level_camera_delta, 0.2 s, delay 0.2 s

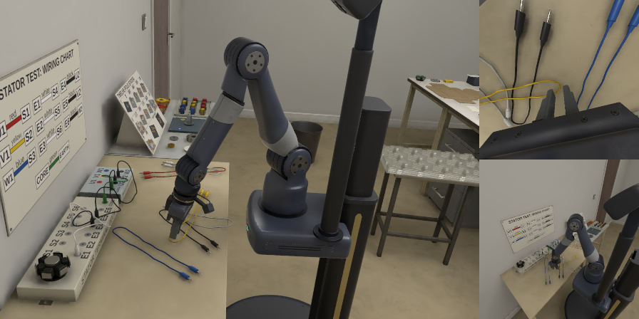R -139 756 1085, -20 98 4, -20 0 -98, 19. Base. Camera 794, 3 42 91, 100 -7 0

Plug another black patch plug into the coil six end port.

R498525500500500500500 B500500500
